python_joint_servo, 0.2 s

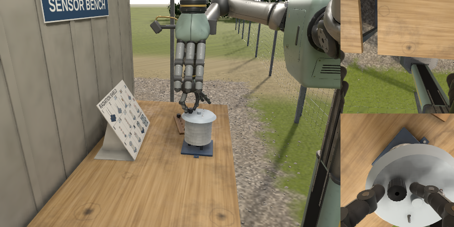R joints 105 32 -125 106 -61 6 -65, 492 -184 207, -3 -2 -100, -68 -73 3, 32, tips 0 -25 145, 23 102 129, 0 24 147, -23 102 129. L joints 156 51 -140 113 -83 36 -134, 448 353 496, 0 0 -100, 0 -100 0, 126, tips 0 76 145, 23 -74 147, 0 -74 147, -23 -74 147. Torso joints 940. Base. Camera 396 996 660, 15 -91 -38, -99 -16 0
right.servo_j([1.826, 0.553, -2.189, 1.857, -1.073, 0.099, -1.141])
right.gripper.move(0.032)
right.move_thumb(0.000, -0.025, 0.145)
right.move_index(0.023, 0.102, 0.129)
right.move_middle(0.000, 0.024, 0.147)
right.move_ring(-0.023, 0.102, 0.129)
left.servo_j([2.731, 0.890, -2.449, 1.973, -1.455, 0.631, -2.332])
left.gripper.move(0.126)
left.move_thumb(0.000, 0.076, 0.145)
left.move_index(0.023, -0.074, 0.147)
left.move_middle(0.000, -0.074, 0.147)
left.move_ring(-0.023, -0.074, 0.147)
torso.move(0.940)
base.move(0.000, 0.000, 0.000)

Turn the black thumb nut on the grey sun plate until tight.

right.servo_j([1.857, 0.533, -2.230, 1.876, -1.042, 0.093, -1.624])
right.gripper.move(0.031)
right.move_middle(0.000, 0.025, 0.146)
right.move_ring(-0.023, 0.102, 0.130)
left.servo_j([2.733, 0.889, -2.448, 1.972, -1.456, 0.633, -2.332])
torso.move(0.939)
